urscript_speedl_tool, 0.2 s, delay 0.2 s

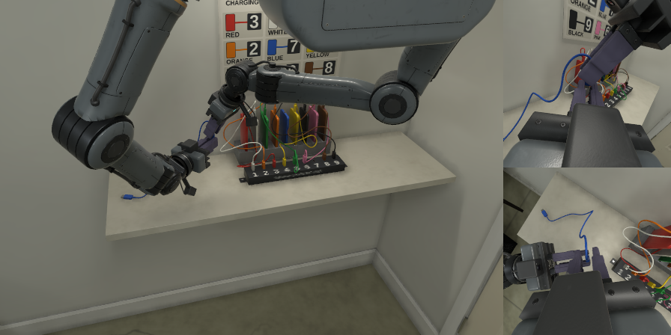R -107 522 967, -43 87 25, 50 0 87, 21. L -111 556 958, 49 0 87, 87 0 -49, 11. Base. Camera 1514, 1 56 83, 100 -1 0

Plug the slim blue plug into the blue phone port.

speedl(in_tool([0.000, 0.000, 0.000, 0.00, 0.00, 0.00]), a=5) # right
rq_move(254) # right
speedl(in_tool([0.000, 0.000, 0.000, 0.00, 0.00, 0.00]), a=5) # left
rq_move(255) # left
set_base([0.000, 0.000, 0.00])
